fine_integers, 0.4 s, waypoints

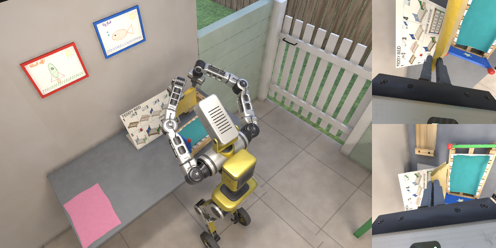R 565 -234 418, 33 0 -94, -90 -28 -32, 2. L 553 -35 418, 40 7 -92, -91 -5 -40, 11. Base. Camera -531 649 1606, 54 -38 -75, -64 -76 -7
56500,-23352,41846,-23251,17455,-3965,236,55340,-3530,41751,-20375,19031,-3498,1070,0,0,0

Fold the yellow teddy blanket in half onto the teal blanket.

59790,-23775,36820,-23226,17461,-4167,324,58611,-3882,36715,-20219,18799,-3409,751,2,2,2
